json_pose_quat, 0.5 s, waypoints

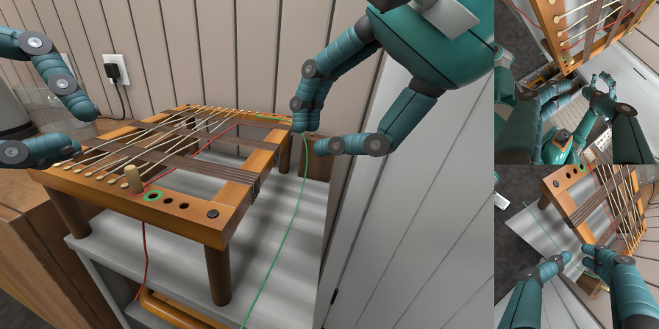R 412 -11 199, 26 51 -82, 62 56 55, 14, tips 0 -16 146, 12 15 146, -12 15 147. L 320 192 224, 25 -82 -52, 75 -18 64, 15, tips 0 17 145, 12 -16 146, -12 -16 146. Base. Head 12 30. Camera 194 19 279, 85 18 -50, 21 -98 0
{"right": {"position": [0.412, -0.011, 0.199], "rotation": [0.024, 0.360, 0.884, 0.299], "gripper": 0.014, "thumb": [0.000, -0.016, 0.146], "index": [0.012, 0.015, 0.146], "middle": [-0.012, 0.015, 0.147]}, "left": {"position": [0.320, 0.192, 0.224], "rotation": [0.480, 0.760, 0.426, -0.104], "gripper": 0.015, "thumb": [0.000, 0.017, 0.145], "index": [0.012, -0.016, 0.146], "middle": [-0.012, -0.016, 0.146]}, "base": [0.000, 0.000, 0.000], "head": [0.209, 0.524]}

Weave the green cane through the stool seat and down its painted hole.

{"right": {"position": [0.446, -0.044, 0.174], "rotation": [-0.021, 0.675, 0.671, 0.305], "gripper": 0.015, "index": [0.012, 0.014, 0.146]}, "left": {"position": [0.355, 0.137, 0.255], "rotation": [0.405, 0.878, 0.252, -0.048]}}
